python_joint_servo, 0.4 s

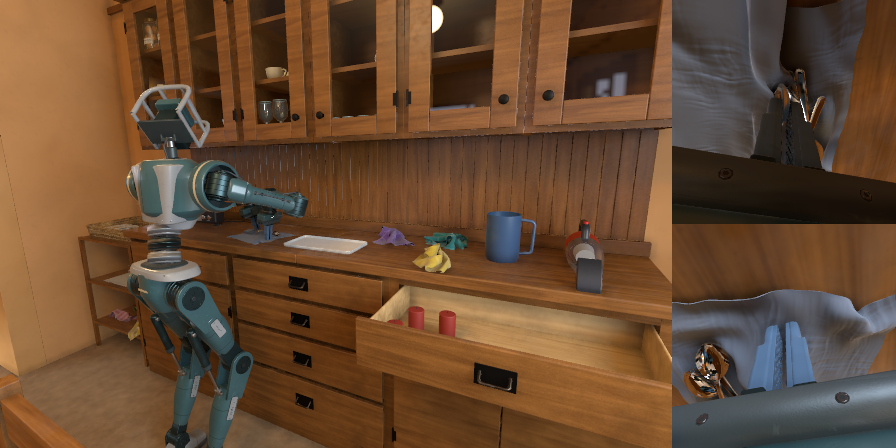R joints 69 24 -78 95 -105 87 158, 453 -38 199, 0 14 -99, -100 -1 0, 6. L joints 80 31 -89 98 70 -78 -38, 508 92 223, 24 -7 -97, 93 -26 25, 6. Torso joints 438. Base. Camera -770 -1289 599, 80 56 -20, 57 -82 -3
right.servo_j([1.211, 0.424, -1.368, 1.657, -1.840, 1.513, 2.750])
right.gripper.move(0.006)
left.servo_j([1.400, 0.547, -1.546, 1.704, 1.224, -1.370, -0.656])
left.gripper.move(0.006)
torso.move(0.438)
base.move(0.000, 0.000, 0.000)

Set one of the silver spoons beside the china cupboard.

right.servo_j([1.205, 0.423, -1.372, 1.652, -1.844, 1.506, 2.747])
right.gripper.move(0.008)
left.servo_j([1.410, 0.571, -1.555, 1.702, 1.238, -1.357, -0.680])
torso.move(0.439)
